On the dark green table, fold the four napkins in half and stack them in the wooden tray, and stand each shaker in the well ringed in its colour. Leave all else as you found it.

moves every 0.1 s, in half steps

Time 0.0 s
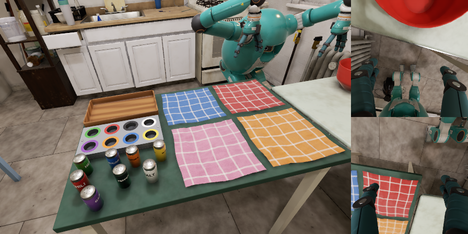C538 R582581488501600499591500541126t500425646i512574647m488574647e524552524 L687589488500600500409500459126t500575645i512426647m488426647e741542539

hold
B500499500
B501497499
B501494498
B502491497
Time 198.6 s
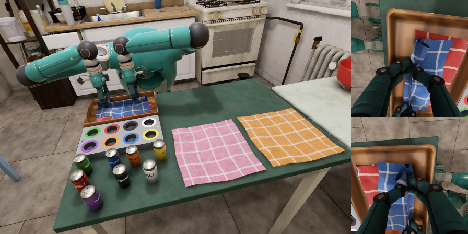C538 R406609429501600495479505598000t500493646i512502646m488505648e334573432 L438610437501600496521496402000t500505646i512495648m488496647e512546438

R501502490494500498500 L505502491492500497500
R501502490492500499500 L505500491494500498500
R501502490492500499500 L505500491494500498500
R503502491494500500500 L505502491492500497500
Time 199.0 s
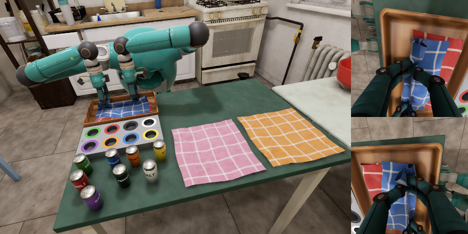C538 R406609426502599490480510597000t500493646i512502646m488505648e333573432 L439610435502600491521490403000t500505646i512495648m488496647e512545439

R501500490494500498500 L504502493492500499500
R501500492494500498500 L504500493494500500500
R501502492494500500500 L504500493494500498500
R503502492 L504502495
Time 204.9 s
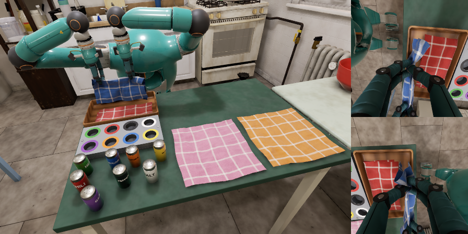C538 R405584435499600506479494598000t500493647i512502646m488505648e336554434 L437585443499600507521507402000t500505646i512495648m488496646e513536443

R497514495 L504512493
R498514493501500503500 L506514494
R498514493 L506516494502500501500
R499516491504500501500 L505516491
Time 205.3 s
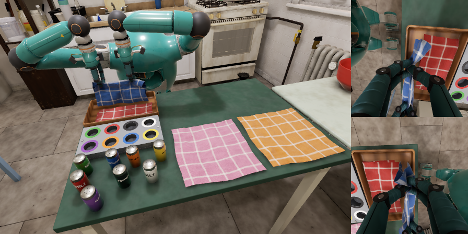C538 R405587434499600507479493597000t500493647i512502646m488505648e336555433 L438588441498600508521508402000t500505646i512495648m488496646e514538442

R499518491 L505516491503500499500
R499516489504500501500 L506518489504500499500
R500516487 L506518487
R499518485503500503500 L507516485504498501500
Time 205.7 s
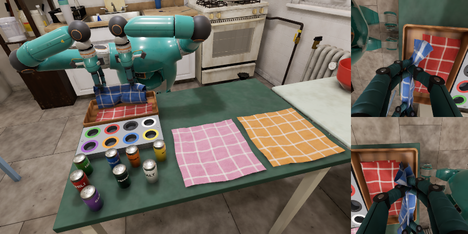C538 R406590432499600510479490597000t500493647i512502646m488505648e336557433 L438591439498599510520510403000t500505646i512495648m488496646e514540441

R499518485503500503500 L507516485504498499500
R499516483504500501500 L507518485504500499500
R499516483506502502500 L508518484504500499500
R500516481506502502500 L508518482504500499500
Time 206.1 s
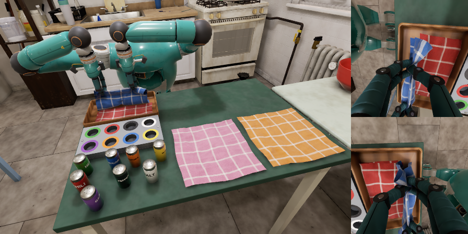C538 R406594428498599514480486597000t500493647i512502646m488505648e337559431 L439595435497599514521514403000t500505646i512495648m488496646e515544440

R501518479506500502500 L508518482506500500500
R500518481505500504500 L508516482506500500500
R500516481505500504500e506502494 L508516482506500500500
R500516481506500502500e506506494 L508518482
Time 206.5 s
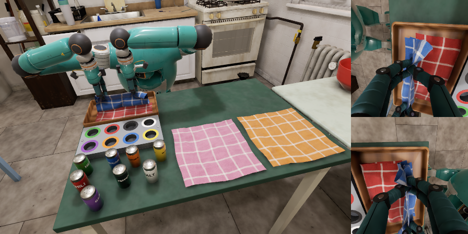C538 R407597425497598518480482596000t500493647i512502646m488505648e339561429 L440598432496598518520519404000t500505646i512495648m488496646e515547438

R500516481504500501500e506508494 L508518482504500501500
R501516479506500502500 L509516480506500500500
R501514479506500502500 L509514480506498500500
R500516481505500504500 L508516482506498500500
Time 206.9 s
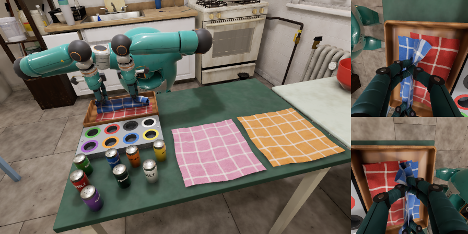C538 R408600420496597522479477595000t500493647i512502646m488505648e341563427 L441601428495597522520523405000t500505646i512495648m488496646e515551437

R500514481505500504500 L508516482506500500500
R500514481506500502500 L508516482506500500500
R500514481504500501500e506500494 L508514482504500499500
R500514481503500503500e508494496 L508512482504500499500e500504500
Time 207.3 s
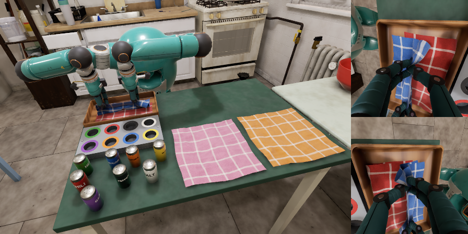C538 R409604416495596526480473594000t500493647i512502646m488505648e343565425 L442604424494596527520527406000t500505646i512495648m488496646e515554436

R500512481504500501500e508496496 L508512484504500499500e501510498
R500510481506500502500e508502494 L508514484504500499500
R499510483 L508510484504500501500
R499512485503500503500 L509510484504500499500
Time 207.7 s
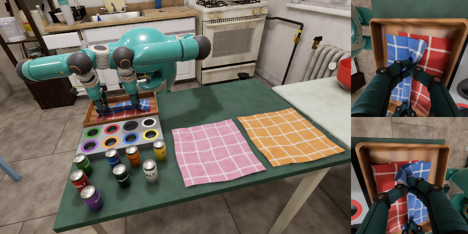C538 R410606413494595530480470593000t500493647i512502646m488505648e345565424 L442606420493595530520531407000t500505646i512495648m488496646e514556435

R499510485 L507510485
R499508485504500501500 L506510487503498499500
R498508487e505494497 L508508488504498499500
R499508489501500503500e505488497 L508508488
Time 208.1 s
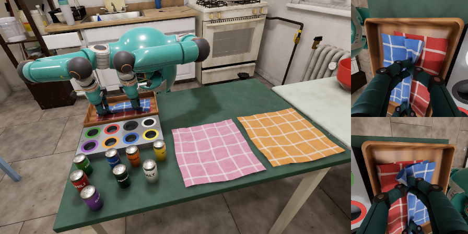C538 R410607410494595532480467592000t500493647i512502646m488505648e347565422 L443608417493594533520534408000t500505646i512495648m488496646e513558435

R497506489501500503500e505492497 L506508489
R497506489504502501500 L506506489502500501500
R499504491 L507504492
L506504496501500498500
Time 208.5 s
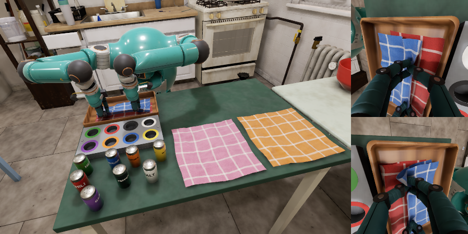C538 R411609408494594534481466592000t500493647i512502646m488505648e348564422 L443609416492594534520535408000t500505646i512495648m488496646e512560434

R496500499
L504500499
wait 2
R496500499497500501500 L505500497
L506500496496500499500
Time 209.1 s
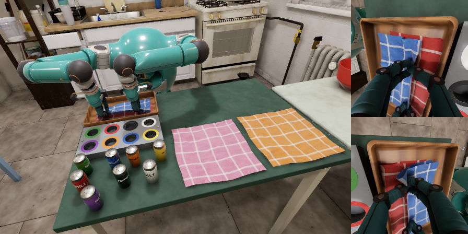C538 R411608408494594533480466592000t500493647i512502646m488505648e348564422 L443609415492594534520535408000t500505646i512495648m488496646e512560434

R497500497496500501500 L504500493494500498500
R497500497494500500500 L504500493495500496500
R497500497494500500500 L506500494495500496500
R497500497496500501500 L506500494494500498500t500469479i500527484m500522487
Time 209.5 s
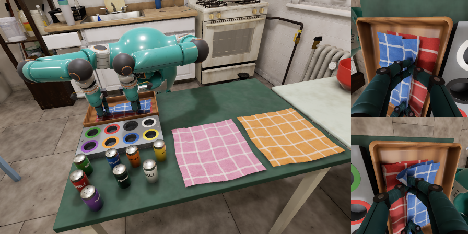C538 R411608408494595530480470593000t500493647i512502646m488505648e348564422 L444609414494595530520531407000t500505646i512495648m488496646e512559435

R498500499494500500500t500522486i500489493m500483490 L506500496492500497500t500479486i500517489m500513492
R496500501492500499500t500499496i500508499m500504497 L504500499492498497500t500502496i500496496m500494498
R496500501490500499500t500483499i500522501m500518499 L504498501491498497500t500519499i500482498m500481500
R496500499492500499500t500480500i500524502m500521499 L503498499491500497500t500522500i500479499m500478501
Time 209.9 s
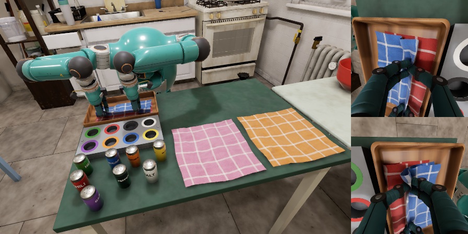C538 R411608407495597524480475595002t500490644i512509645m488509646e346564423 L444609414495597525521525406002t500509644i512491645m488490645e513557435

R500498500494500498500 Lt500519501i500482501
Rt500493500i500507500m500508500 L500500500t500508501i500492501m500492501
Ri500502500 Lt500502501i500498501m500498501
hold
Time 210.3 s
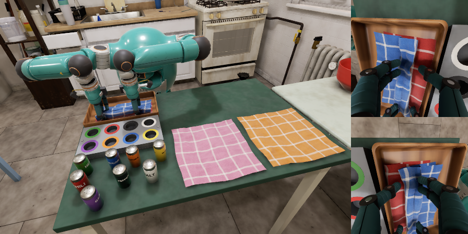C538 R411608407496597522480478595035t500474645i512525646m488525646e345563424 L444609414495597523520523405036t500527646i512474647m488474647e514557435

Lt500499500i500501500m500501500
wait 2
Rt500496500i500504500m500504500 Lt500504500i500496500m500496500
R501496496 L499496496
R501492492 L500492494t500503500i500497500
R502490488 L503486492
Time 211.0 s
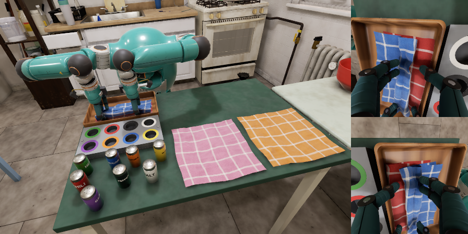C538 R411607406496597522480478595041t500470645i512529647m488529646e346563423 L444608413495597523520523405042t500530646i512471647m488471647e513556435

R504488487 L503484491
R504484487498500499500 L502482488496500499500
R502480486496500499500 L502480486494500498500
R502478486494500500500 L502478486494500498500
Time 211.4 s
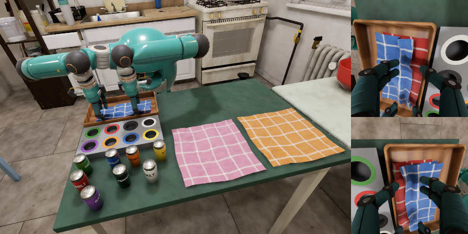C538 R412604403496598521480479596042t500470645i512529647m488529646e347562422 L445604410496598521521521404042t500530646i512471647m488471647e512554436

R503476484492500499500 L502476486492500499500
R502474486492500499500 L504474487492500499500
R501472490492500497500 L503474491492500497500
R503472492491500497500 L500472494491500497500
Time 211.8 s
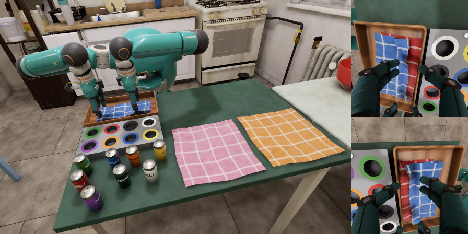C538 R412598400497599515480485597042t500470645i512529647m488529646e348560422 L446599407497599515521515403042t500530646i512471647m488471647e511551437

R502472494490500499500 L499470496490500499500
R501472498492500499500e497478508 L501472496492500499500
R501472498492500497500e497474509 L501474498492500497500
R501472498491500497500e497476509 L500474500491500497500
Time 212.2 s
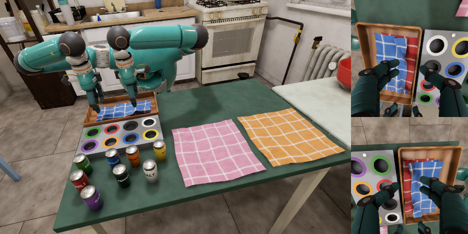C538 R412593399498600509479491597042t500470645i512529647m488529646e348556424 L446593406498600509521509403042t500530646i512471647m488471647e511546438

R500476500492500499500e495482509 L500476500492500497500
R500478500492500499500e497484508 L501476498494500500500
R498480499494500498500 L501480498494500500500
R498482499496500499500 L500484500494500498500
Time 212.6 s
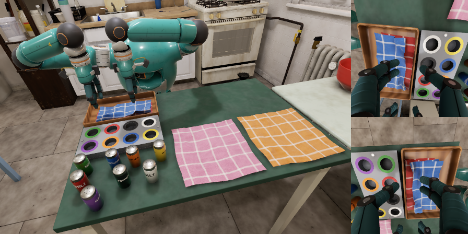C538 R413587399499600502479498598042t500470645i512529647m488529646e347552426 L446588406499600503521503402042t500530646i512471647m488471647e511543440

R500486500496500499500 L500486500496500499500
L500492500498500499500
R500498500
hold
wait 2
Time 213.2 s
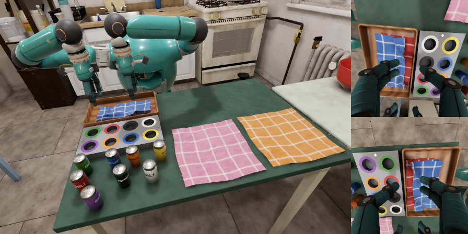C538 R412585399500600500479500598042t500470645i512529647m488529646e347552426 L446585406500600500521500402042t500530646i512471647m488471647e511542440

B502503500
B505509500
B508517501
B511523502
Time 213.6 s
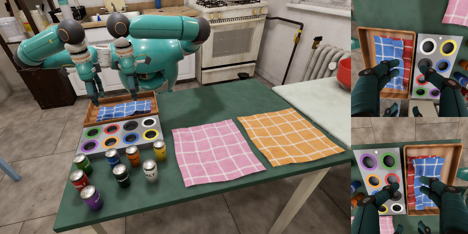C538 R416585398501600500479500598042t500470645i512529647m488529646e351552425 L450585405500600501521500402042t500530646i512471647m488471647e515542439

B514527502
B516531501
B517533501
L502500501 B517534502
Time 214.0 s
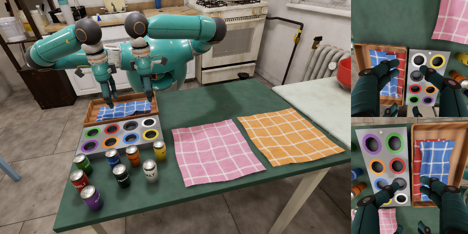C538 R429585395500600500479500598042t500470645i512529647m488529646e366552420 L463585402500600501521500402042t500530646i512471647m488471647e530542436

B516532502
B515529501
B513526501
B511521501
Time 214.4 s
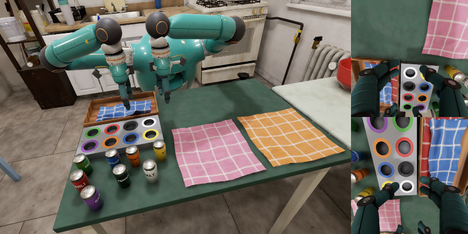C538 R445585390500600500478500598042t500470645i512529647m488529646e381552416 L479585398500600501522501402042t500530646i512471647m488471647e545542432

B508515501
B504509500
R498500499
hold
